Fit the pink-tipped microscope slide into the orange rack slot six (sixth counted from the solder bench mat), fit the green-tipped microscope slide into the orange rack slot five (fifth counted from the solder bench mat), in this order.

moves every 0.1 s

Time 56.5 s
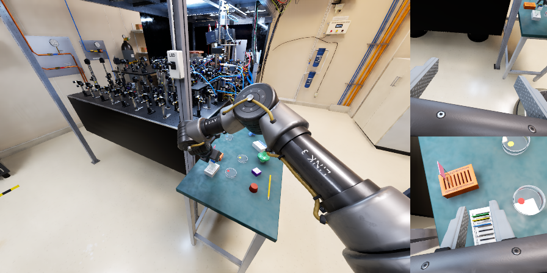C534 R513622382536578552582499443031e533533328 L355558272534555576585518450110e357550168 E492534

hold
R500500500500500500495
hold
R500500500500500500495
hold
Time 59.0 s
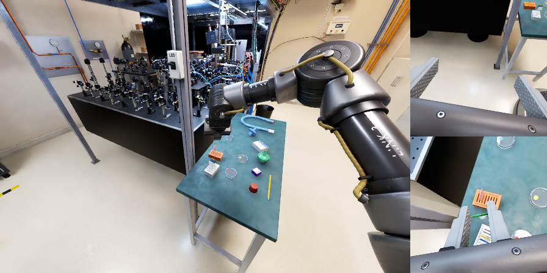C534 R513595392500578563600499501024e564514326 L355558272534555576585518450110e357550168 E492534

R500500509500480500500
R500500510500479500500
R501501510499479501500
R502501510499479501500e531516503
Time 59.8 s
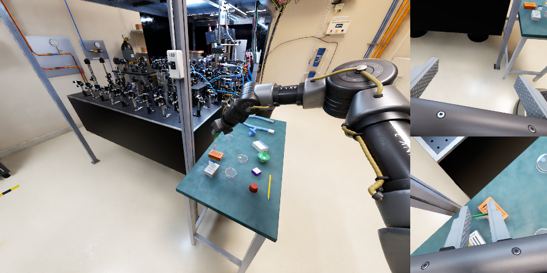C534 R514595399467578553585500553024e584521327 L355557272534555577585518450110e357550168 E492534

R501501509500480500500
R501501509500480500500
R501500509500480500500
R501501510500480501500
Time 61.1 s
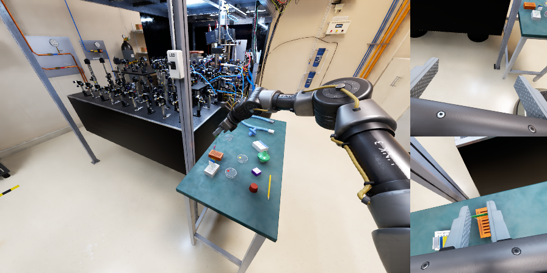C534 R514601406446578530548500588024e583530330 L355558272534555577585518450110e357550168 E492534

R501505500
R501512500
R501521500
R500526500e502521505
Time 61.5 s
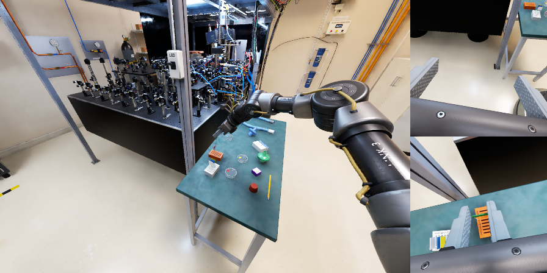C534 R514605406446578530548500588024e583533331 L355558272534555577585518450110e357550168 E492534

R500529500
R500527500
R500520500
R500513500
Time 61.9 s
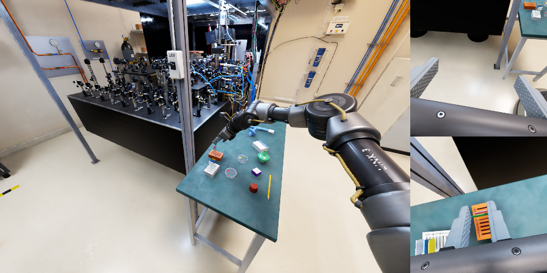C534 R514615406446578530548500588024e584541333 L355558272534555576585518450110e357550168 E492534

hold
R500503500
R500500500
hold
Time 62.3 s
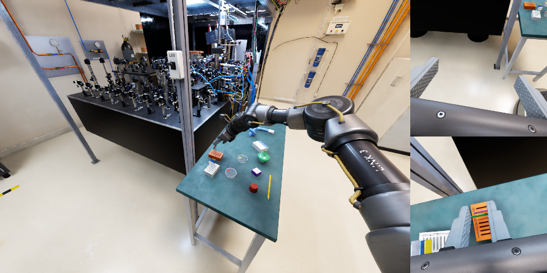C534 R514617406446578530548500588024e584542333 L355558272534555577585518450110e357550168 E492534

R500499500500499500500
hold
hold
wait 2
R500501500
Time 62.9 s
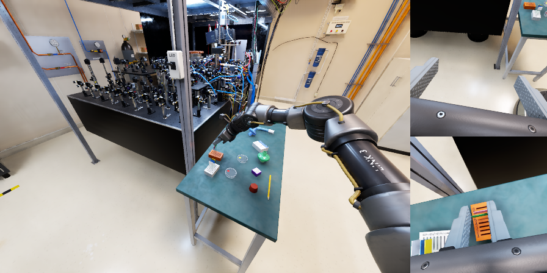C534 R514617406445578530548500588024e583542333 L355558272534555577585518450110e357550168 E492534

R500502500
R500503500
R501502500
R501502499
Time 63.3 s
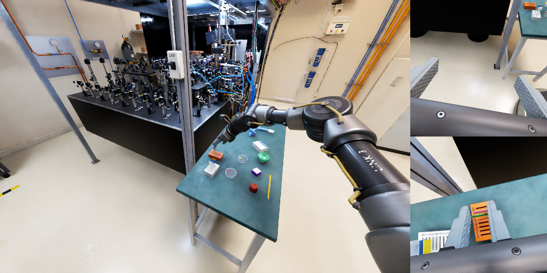C534 R514618406445578530548500588024e583542333 L355558272534555576585518450110e357550168 E492534

R501503499
R500505500
R500506500
R500506500
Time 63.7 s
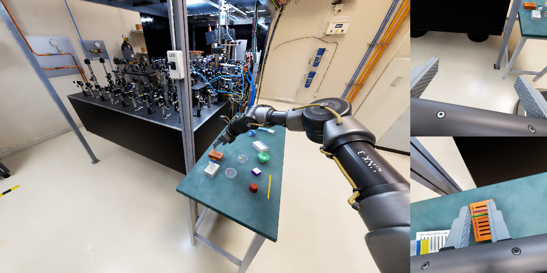C534 R514620406445578530547500588024e583543333 L355558272534555576585518450110e357550168 E492534

R500506500
R500506500
R500506500
R500505500
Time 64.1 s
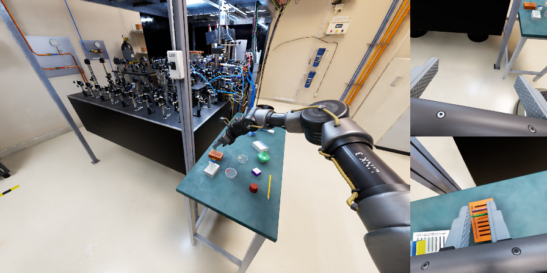C534 R514622406445578530547500588024e583545333 L355558272534555576585518450110e357550168 E492534

R500504500
hold
hold
hold
R500500500500501500514
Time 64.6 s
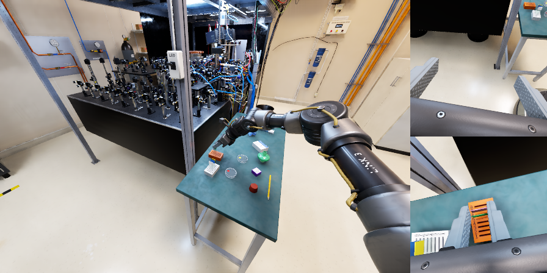C534 R514623406445578530548500588024e583546334 L355558272534555577585518450110e357550168 E492534

R500500500500501500512
hold
hold
hold
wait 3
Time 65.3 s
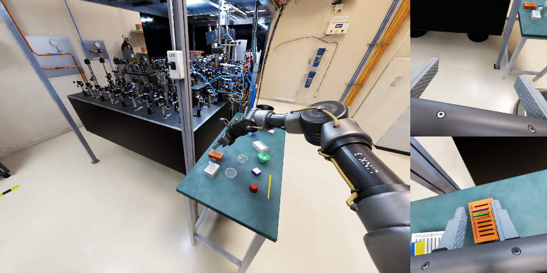C534 R514623406446578530548500588036e583546333 L355558272534555577585518450110e357550168 E492534

R501494500500500500540
R501486500500500500540
R502475499500500500540
R505468496499499499538
